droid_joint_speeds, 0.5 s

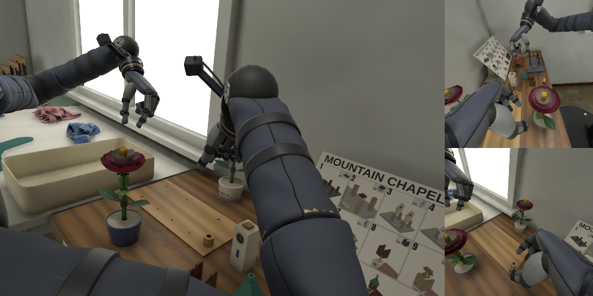R joints 76 38 -58 113 -95 71 -135, 470 -13 277, -26 37 -89, 82 58 0, 18, tips 15 23 124, 15 70 126, 6 44 74, -10 40 66, -21 39 59. L joints 55 71 -30 111 122 -87 -2, 392 251 290, -36 -27 -89, -59 81 0, 16, tips 15 -25 124, 15 -69 126, 6 -44 74, -10 -40 66, -21 -40 59. Torso joints 622. Camera 200 -467 503, 52 78 -35, 85 -52 11

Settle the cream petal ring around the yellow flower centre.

[0.00, 0.00, 0.00, 0.00, 0.00, 0.00, 0.00, 0.81, 0.000, 0.000, 0.000, 0.000, 0.000, 0.000, 0.000, 0.000, 0.000, 0.000, 0.000, 0.000, 0.000, 0.000, 0.000, 0.09, 0.01, -0.01, -0.55, 0.02, -0.33, -0.42, 0.83, 0.000, 0.000, 0.000, 0.000, 0.000, 0.000, 0.000, 0.000, 0.000, 0.000, 0.000, 0.000, -0.001, 0.002, 0.002, 0.002]
